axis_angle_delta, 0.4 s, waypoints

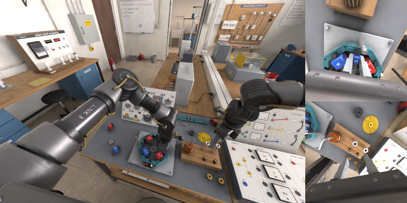R 462 -259 213, 0 0 -100, 65 -76 0, 46. L 433 4 61, 0 0 -100, -100 8 0, 18. Base. Camera 134 16 690, 75 15 -65, 19 -98 0

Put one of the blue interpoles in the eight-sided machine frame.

right position: 0.0 0.0 0.0; gripper: 4.5
left position: -0.1 0.0 -0.2; rotation: -0.81 -0.52 0.28 0.1; gripper: 2.8
base: 0.0 0.0 0.0
